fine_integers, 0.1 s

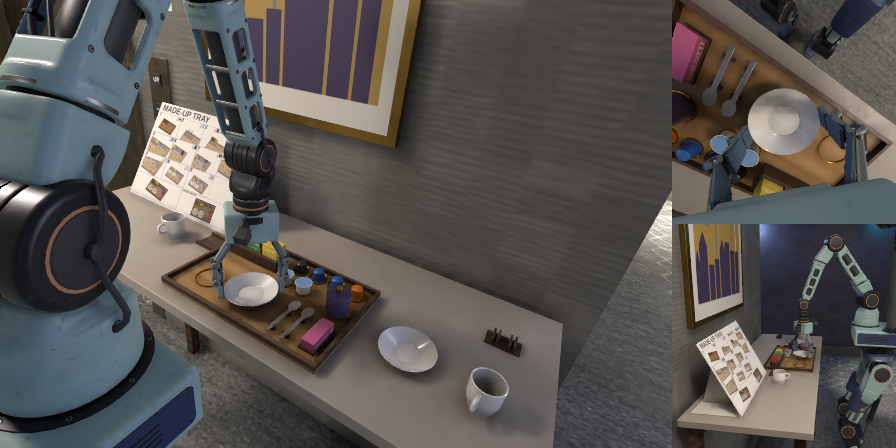R 378 91 41, 0 0 -100, -75 66 0, 106. Base. Camera -70 -339 521, 77 43 -46, 53 -84 10
37832,9108,4122,12988,-28598,20,10618,0,0,0

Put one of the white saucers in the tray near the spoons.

37930,9090,3422,11855,-29085,20,10244,4,1,0
